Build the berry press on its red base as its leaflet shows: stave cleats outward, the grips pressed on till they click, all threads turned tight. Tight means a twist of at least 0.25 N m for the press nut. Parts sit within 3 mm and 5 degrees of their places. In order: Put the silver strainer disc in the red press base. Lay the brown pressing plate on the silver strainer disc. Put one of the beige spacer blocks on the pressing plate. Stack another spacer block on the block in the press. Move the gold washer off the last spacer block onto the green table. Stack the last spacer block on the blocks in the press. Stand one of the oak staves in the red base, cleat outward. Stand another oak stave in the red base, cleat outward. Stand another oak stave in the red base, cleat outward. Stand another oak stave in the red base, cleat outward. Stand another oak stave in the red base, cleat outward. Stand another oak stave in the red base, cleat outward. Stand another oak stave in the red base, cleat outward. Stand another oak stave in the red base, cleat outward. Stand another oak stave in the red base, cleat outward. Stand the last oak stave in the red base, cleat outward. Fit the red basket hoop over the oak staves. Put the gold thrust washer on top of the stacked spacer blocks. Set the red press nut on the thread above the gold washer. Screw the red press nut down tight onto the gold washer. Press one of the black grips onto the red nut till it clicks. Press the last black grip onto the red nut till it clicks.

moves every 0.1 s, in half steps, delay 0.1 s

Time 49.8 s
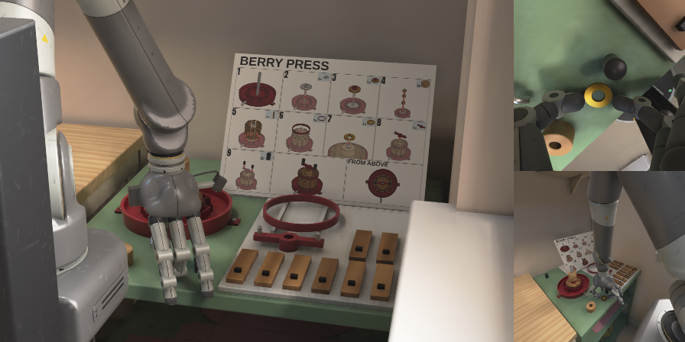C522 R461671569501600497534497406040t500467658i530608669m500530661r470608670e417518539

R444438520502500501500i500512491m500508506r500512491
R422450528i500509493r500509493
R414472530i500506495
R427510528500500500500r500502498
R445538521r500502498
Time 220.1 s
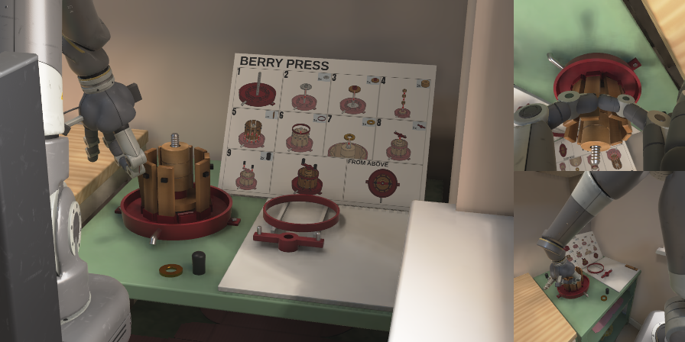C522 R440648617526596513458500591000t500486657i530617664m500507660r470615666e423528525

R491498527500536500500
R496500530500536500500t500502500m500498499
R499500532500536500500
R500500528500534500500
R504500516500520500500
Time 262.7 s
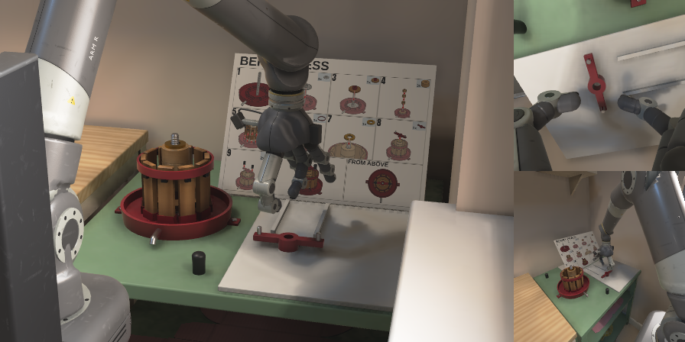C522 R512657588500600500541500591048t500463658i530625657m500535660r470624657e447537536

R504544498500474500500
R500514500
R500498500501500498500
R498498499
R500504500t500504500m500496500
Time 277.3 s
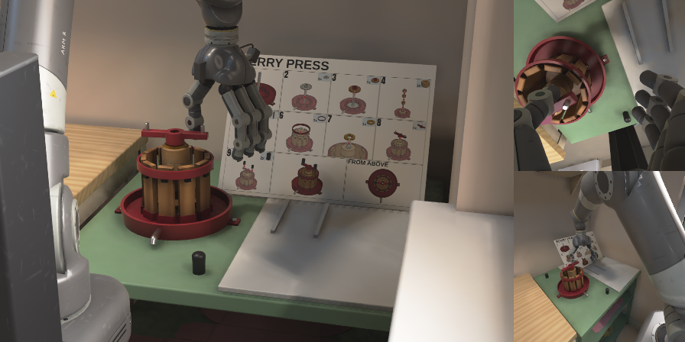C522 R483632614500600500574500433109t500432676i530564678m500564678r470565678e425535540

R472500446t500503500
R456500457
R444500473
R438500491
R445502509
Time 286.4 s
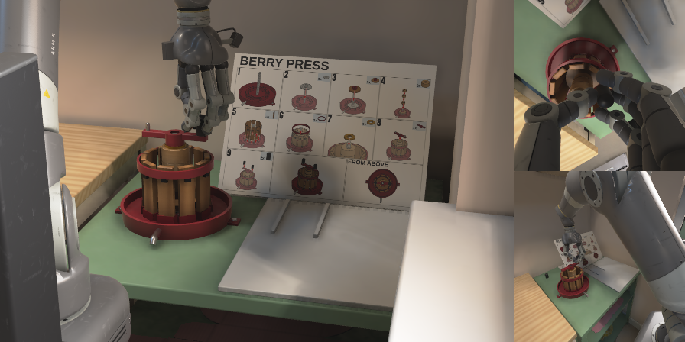C522 R473626624504600494554493416016t500487673i530504673m500525679r470504673e418540545

R501494494
R501494494
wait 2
Rt500510496m500489497
Rt500501500m500499500
Rt500499500i500502500m500501500r500502500
Rt500498499i500503500m500503499r500503500
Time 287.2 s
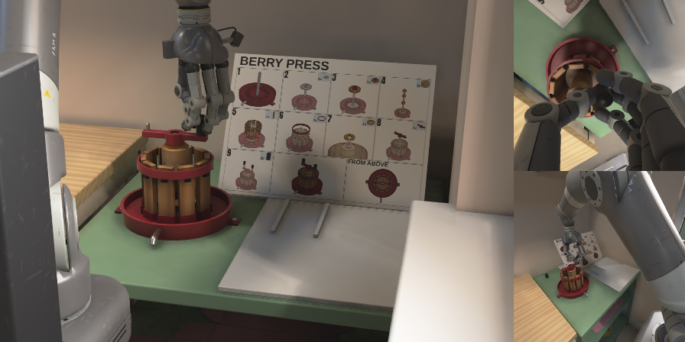C522 R473625624504600494554493416018t500484674i530504673m500526680r470504673e418539545

Rt500498499i500505500m500504499r500505500
Rt500493500i500513502m500507499r500513502
Rt500481501i500522504m500512499r500522504
Rt500479501i500522504m500507499r500522504
Rt500488501i500515502m500501499r500515502
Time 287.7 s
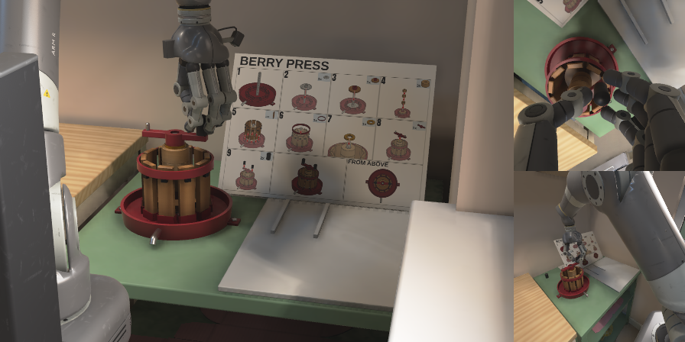C522 R473625623504600494554493416041t500471675i530522676m500535679r470522676e418539545

Rt500496501i500508501r500508501
hold
Rt500501500i500502500
R499482502r500501500
R499452502i500501500r500501500
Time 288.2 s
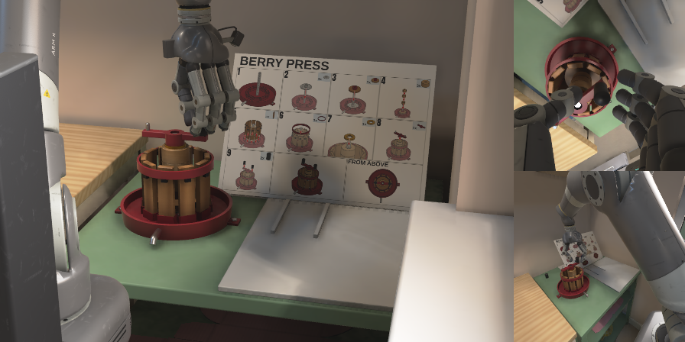C522 R473624624504600494554493416048t500463676i530533678m500535678r470533678e418539545

R496438519501492498500
R489446549502478497500
R479476578503468495500
R474508594504464493500
R475528597506464494500
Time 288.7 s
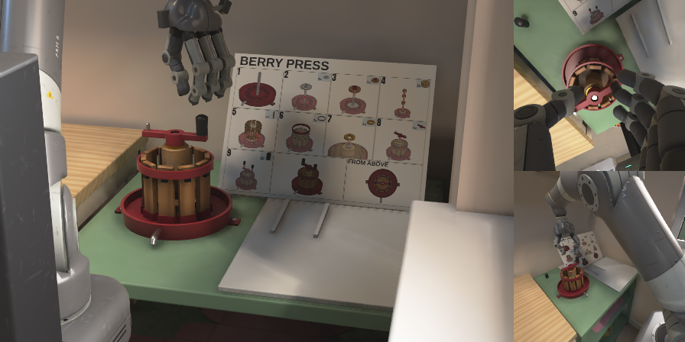C522 R469614639508600498570493429048t500464676i530534678m500535678r470534678e419544551

R475540597508464495500
R476546595509462493500
R475550592510462495500
R476556591509464496500
R480560588511464497500
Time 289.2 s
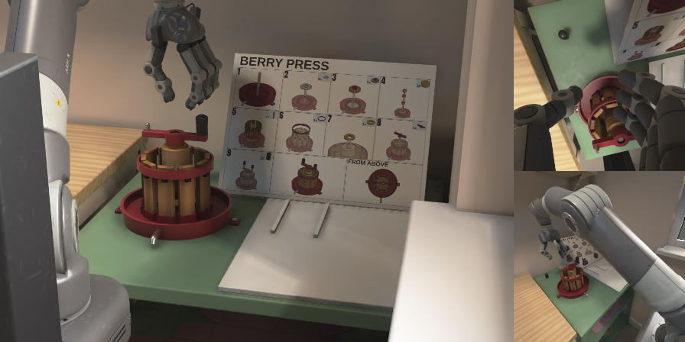C522 R462626664512599507590492456048t500464676i530534678m500535678r470534678e421558566

R480566584511462497500
R480570579511462497500
R482578573513464498500
R484586565512464500500
R487590548512466500500
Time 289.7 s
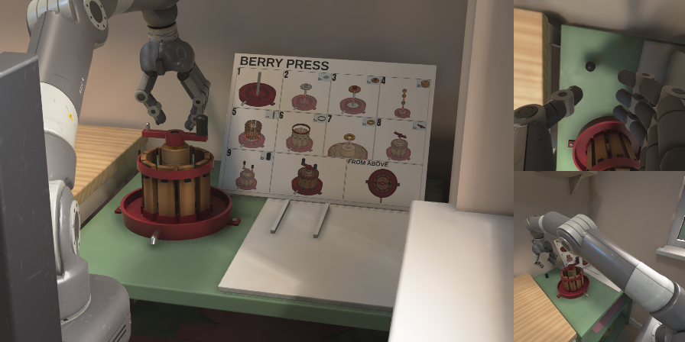C522 R457646685509598519599493489048t500464676i530534678m500535678r470534678e426574576

R494592529509472501500
R496572514506482501500
R499536506
hold
hold
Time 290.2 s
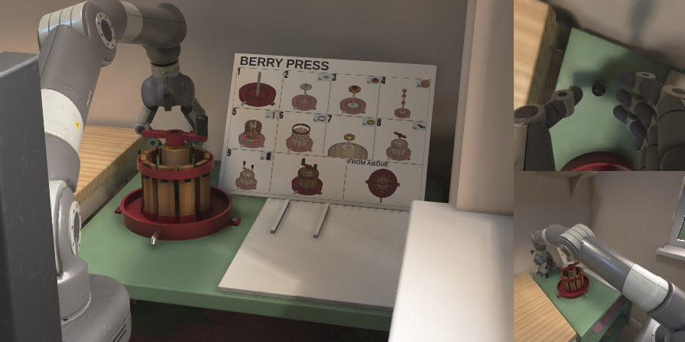C522 R456660689506597524600493503048t500464676i530534678m500535678r470534678e427578578

hold
R503524502t500508500i500492500m500492500r500492500
R504544505t500512500i500489500m500488500r500488500
R502544504t500512500i500488500m500488500r500488500
R502526501t500512500i500489500m500488500r500489500
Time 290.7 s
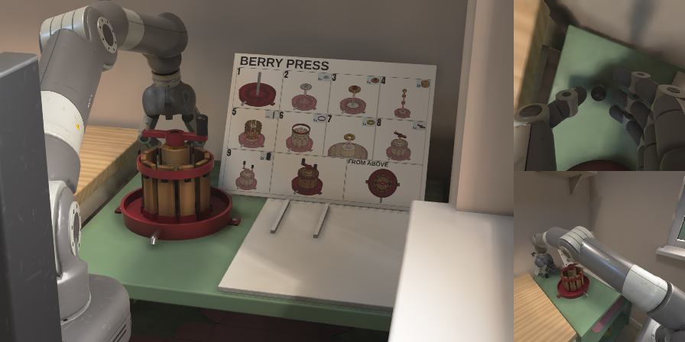C522 R456667690506597524600494503028t500473676i530524678m500524678r470524678e427581579

R499510497t500506498i500497499m500497499r500497499
R500506500t500502500i500498500m500497500r500498500
Rt500505498i500498499m500496498r500497499
Rt500514495i500493498m500490497r500492498
Rt500523490i500488496m500485495r500488496
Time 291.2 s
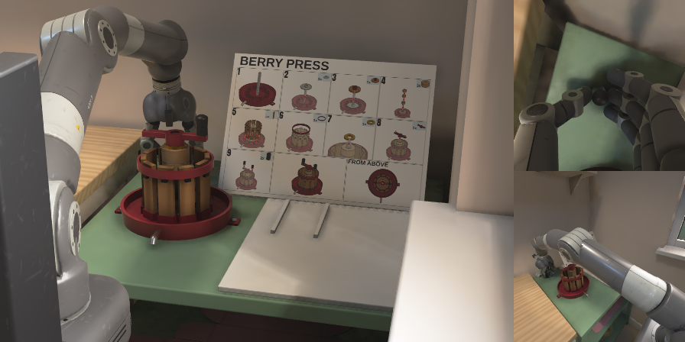C522 R456669690506597524600494503018t500480675i530517677m500521678r470516677e427582579

R500498500t500523490i500489496m500484494r500490496
R500488500t500518493i500494498m500481494r500494498
R500472496t500512495i500498500m500482494r500499500
R497452477501502498500t500508497i500501501m500482494r500501501
R492436455500506500500t500505499i500503502m500483495r500503502
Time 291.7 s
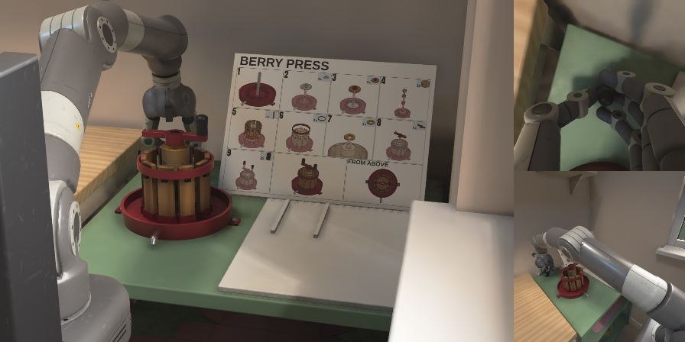C522 R456663688506597525600493502017t500486673i530508674m500526680r470507674e426577577

R490426438500508500500t500503500i500504502m500484496r500504502
R491426429500510500500t500502500i500504502m500485496r500504502
R489426426498510499500t500501499i500504501m500488496r500504501
R490426424497510501500t500501499i500504501m500490497r500504501
R490426424497510501500t500500499i500504501m500491497r500504501
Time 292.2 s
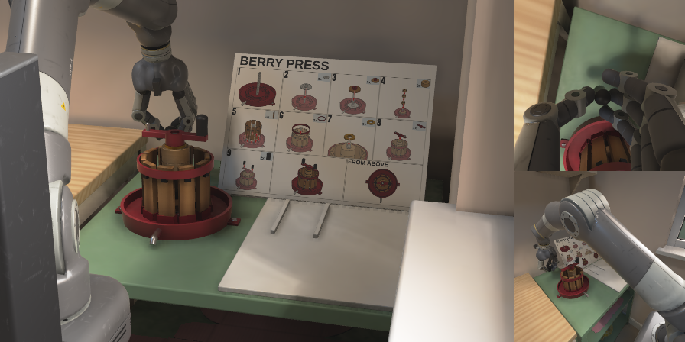C522 R453643669508596525600493493018t500481676i530513676m500522679r470513677e419552560

R490426424497510501500t500502499m500490497
R487426425496510500500t500505498i500501500m500490497r500500499
R488430423496510500500t500509497i500498499m500489496r500498499
R489432421498510499500t500510496i500497499r500497499
R489436417498510499500t500511496i500497499m500488496
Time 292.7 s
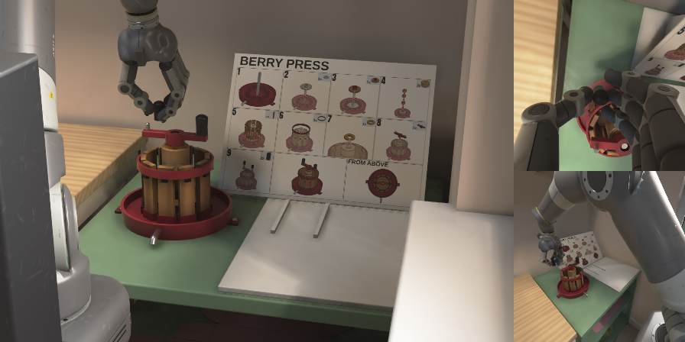C522 R450624648510596524598493484018t500480675i530514676m500521679r470513676e416535539

R488446411497510501500r500498500
R487464413497510501500t500509497
R491498437
R496526465496504500500t500508498
R498526487t500507498r500501500
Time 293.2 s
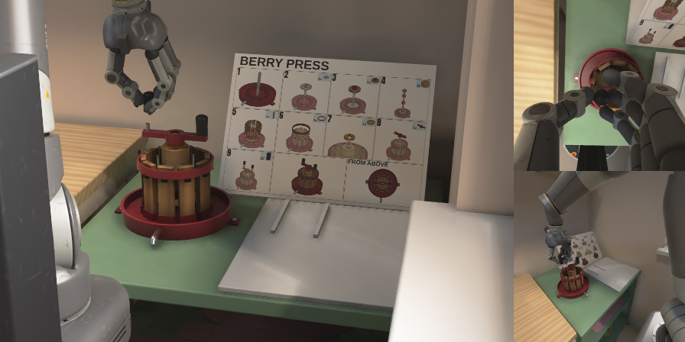C522 R448618629512597523597494477017t500481675i530512676m500521679r470511676e417527520

Rm500488496
Rt500506498i500501501m500490497
R500500500r500501501
Rt500505498
Ri500501500
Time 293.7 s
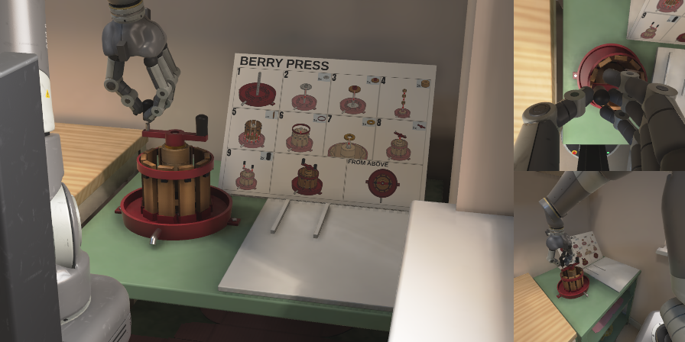C522 R448620629512597522597493477018t500481676i530513677m500521679r470513677e417527521

R500502500t500504499m500491497r500501500
R496506502m500490497
R495510501t500504499
R497512501
R500514500
R500516500
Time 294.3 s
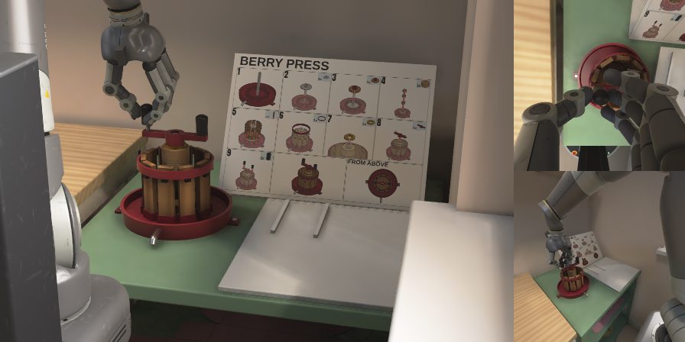C522 R447622629512597522597493477018t500480676i530514677m500521679r470514677e416528522

R500514500
R500506500
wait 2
R500500500t500510496i500498499m500488495r500498499
R500504500t500518493i500494498m500484494r500493498
R497508501t500521491i500492497m500482493r500492497
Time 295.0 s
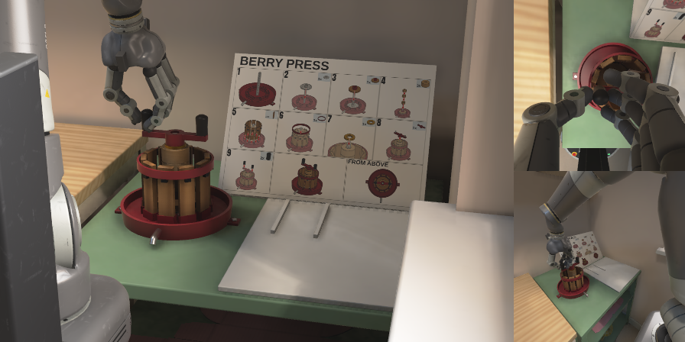C522 R447624629512597522597493477017t500481676i530513676m500521679r470513676e416528522

R495510504t500520491m500480492r500493497
R496514502i500495499m500477492
R499520502t500516493e492504509
R500522500499500502500m500475491r500499500e492504509
R500524500
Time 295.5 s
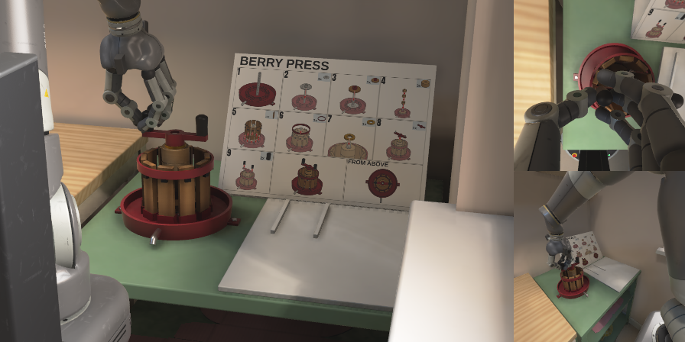C522 R446626629512597522597493477016t500486674i530505674m500524679r470505673e415528523

Rt500518491m500479494
R502520501
R502512501
R504502500
R504496500
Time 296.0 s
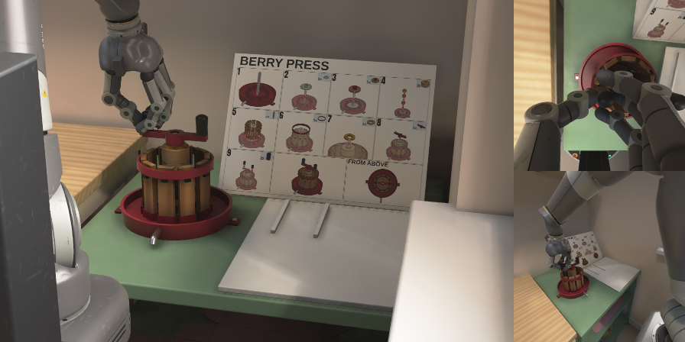C522 R446626630512597522597493477015t500488672i530504674m500526680r470504673e415528523

R504492500
hold
hold
Rt500513495m500483495
Rt500504498m500494499
R503494499t500499500i500501500m500501500r500501500
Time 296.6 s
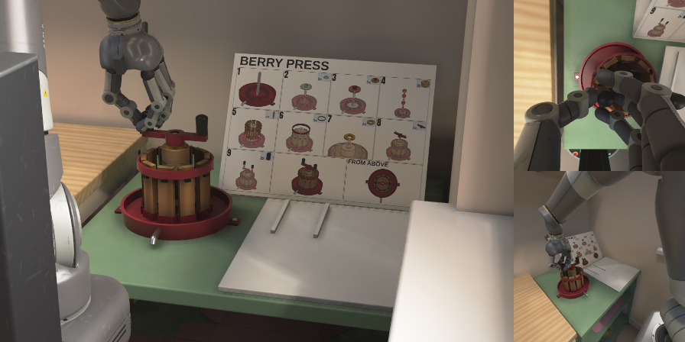C522 R446626630512597521597494477017t500487673i530504674m500526681r470504673e415528523

Rt500498499i500502500m500502499r500502500
Rt500497499i500504500m500503499r500504500
Rt500497499i500505500m500504499r500505500
Rt500486501i500519503m500509499r500519503
Rt500476502i500525504m500510499r500523504
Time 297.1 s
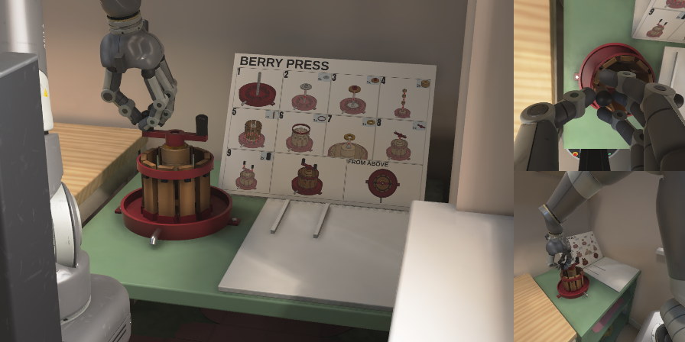C522 R446625629512597522597494477029t500479673i530512675m500532679r470513674e415528523

R500500500t500483502i500522503m500505499r500521503
Rm500501500r500513502
Rt500497501i500506501m500498500r500507501
hold
R500496500m500499499
